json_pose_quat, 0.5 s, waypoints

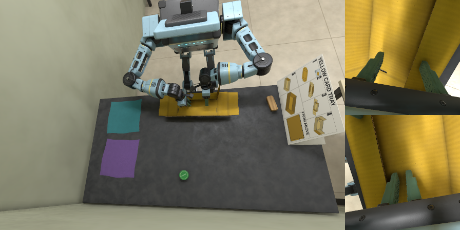R 469 -54 817, 2 32 -95, 100 -3 1, 14. L 463 68 841, 33 -1 -95, -95 2 -33, 69. Base. Camera 1021 102 2036, -36 -20 -91, -2 98 -21
{"right": {"position": [0.469, -0.054, 0.817], "rotation": [0.111, -0.706, -0.689, -0.122], "gripper": 0.014}, "left": {"position": [0.463, 0.068, 0.841], "rotation": [0.115, -0.690, 0.705, -0.119], "gripper": 0.069}, "base": [0.000, 0.000, 0.000]}

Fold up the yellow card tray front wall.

{"right": {"position": [0.467, -0.054, 0.805], "rotation": [0.114, -0.707, -0.688, -0.116]}, "left": {"position": [0.463, 0.069, 0.839], "rotation": [0.123, -0.690, 0.702, -0.124], "gripper": 0.070}}
